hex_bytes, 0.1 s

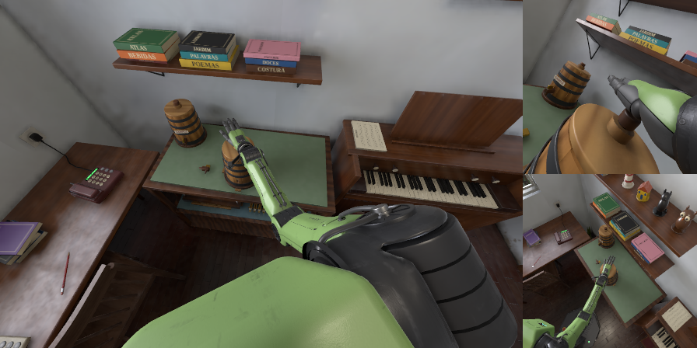R -130 633 583, -23 84 50, -34 -55 76, 30, tips 56 104 74, 27 143 97, 4 153 102, -18 145 97. Base. Camera 1646, 0 84 54, 100 0 0

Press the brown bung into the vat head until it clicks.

7FE7E382A800800800B10800800800800800800800800800800800800800800800
